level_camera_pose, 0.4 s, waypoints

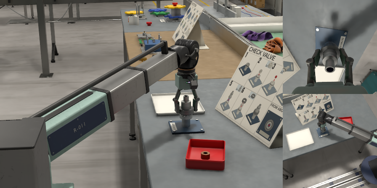R 154 595 1661, 0 100 0, -97 0 -23, 57. Base. Camera 673, -1 31 95, 100 2 0
R538649665500600500403500477057 B500500500

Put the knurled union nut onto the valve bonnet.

R538650665500600500413500549047
